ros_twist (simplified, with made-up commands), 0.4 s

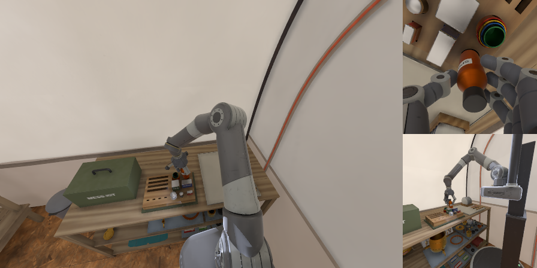R 597 101 158, 7 -14 -99, 91 41 1, 42, tips 0 -31 175, 30 25 177, 0 35 179, -30 25 177. Base. Camera 22 134 959, 74 -21 -64, -27 -96 0

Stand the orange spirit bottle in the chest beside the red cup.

twist: {linear: {x: -0.006, y: -0.006, z: -0.016}, angular: {x: -0.01, y: -0.12, z: 0.00}}
gripper: {position: 0.027}
thumb: {thumb_x: 0.000, thumb_y: 0.000, thumb_z: 0.000}
index: {index_x: 0.000, index_y: 0.000, index_z: 0.000}
middle: {middle_x: 0.000, middle_y: 0.000, middle_z: 0.000}
ring: {ring_x: 0.000, ring_y: 0.000, ring_z: 0.000}
cmd_vel: {linear: {x: 0.000, y: 0.000}, angular: {z: 0.000}}
